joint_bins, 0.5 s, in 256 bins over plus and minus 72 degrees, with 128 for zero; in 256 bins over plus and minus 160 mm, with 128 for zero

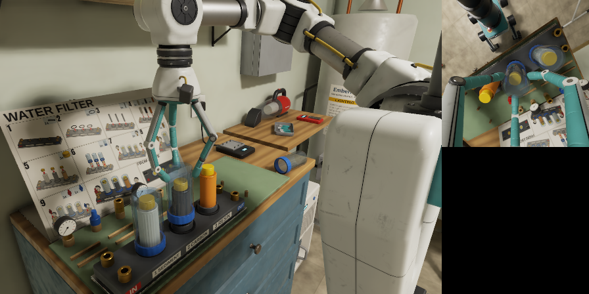R joints 119 18 -95 104 -66 88 -130, 374 66 175, -1 0 -100, 82 57 -1, 49, tips 0 -30 199, 27 16 199, -27 15 199. Torso joints 322. Base. Camera -37 363 433, 66 -65 -38, -70 -71 2

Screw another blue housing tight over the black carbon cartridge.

127 128 127 128 127 127 128 49 128 128 128 128 128 128 128 128 128 128 128 128 128
